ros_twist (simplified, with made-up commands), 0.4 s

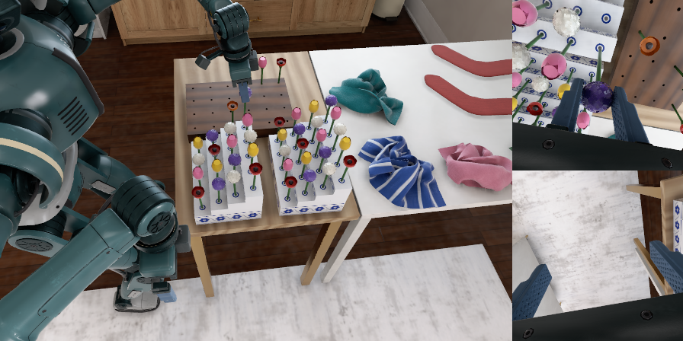R 315 -363 319, 0 0 -100, 0 100 0, 110. L 490 96 267, 14 -1 -99, -1 100 -1, 32. Base. Camera 418 -599 945, 9 55 -83, 99 -11 3

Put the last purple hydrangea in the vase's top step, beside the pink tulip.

right_twist: {linear: {x: 0.000, y: 0.000, z: 0.000}, angular: {x: 0.00, y: 0.00, z: 0.00}}
right_gripper: {position: 0.110}
left_twist: {linear: {x: -0.002, y: -0.002, z: -0.023}, angular: {x: 0.00, y: 0.00, z: 0.00}}
left_gripper: {position: 0.023}
cmd_vel: {linear: {x: 0.000, y: 0.000}, angular: {z: 0.000}}
